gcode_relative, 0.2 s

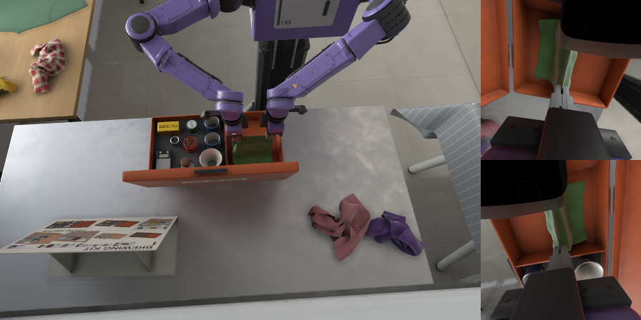R 432 -244 108, 4 8 -100, 100 -1 4, 2. L 433 -129 110, 4 -8 -100, -100 1 -4, 3. Base. Camera 958 -258 1111, -40 2 -92, 7 100 -1

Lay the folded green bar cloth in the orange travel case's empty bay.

T1 G91 G1 X-13.4 Y-0.2 Z-13.1 A0.1 B-1.5 C0.0 S0.0
T2 G91 G1 X-13.9 Y-0.1 Z-12.9 A-0.5 B-1.5 C-0.2 S1.3
